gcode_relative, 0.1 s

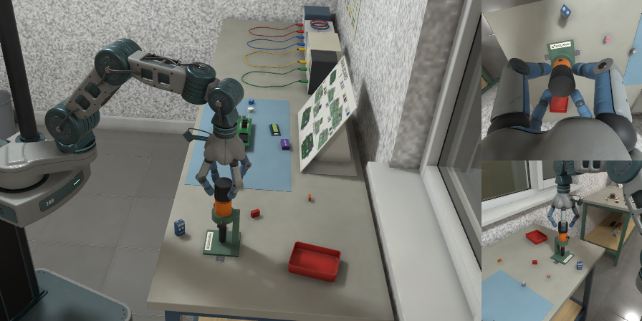R 632 157 209, 0 0 -100, 52 85 0, 59, tips 0 -39 157, 39 0 157, 0 39 157, -39 0 158. Camera 1153 -872 1059, -35 76 -56, 90 44 4

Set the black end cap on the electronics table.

G91 G1 X0.0 Y0.0 Z0.0 A-0.1 B0.1 C-11.9 S58.5
